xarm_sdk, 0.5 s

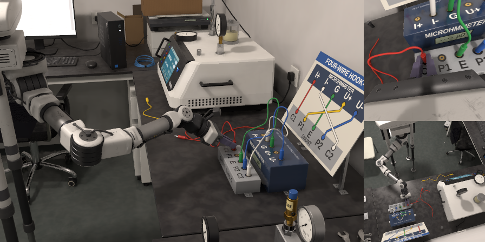R 917 -157 74, 83 -6 -56, -8 -100 0, 11. Camera 418 -1430 804, 22 88 -42, 97 -24 -1
arm.set_servo_cartesian([917.1, -156.9, 73.9, -179.8, -56.2, -4.7])
arm.set_gripper_position(86)

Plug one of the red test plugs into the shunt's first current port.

arm.set_servo_cartesian([917.2, -155.5, 75.9, -179.8, -56.1, -4.7])
arm.set_gripper_position(210)
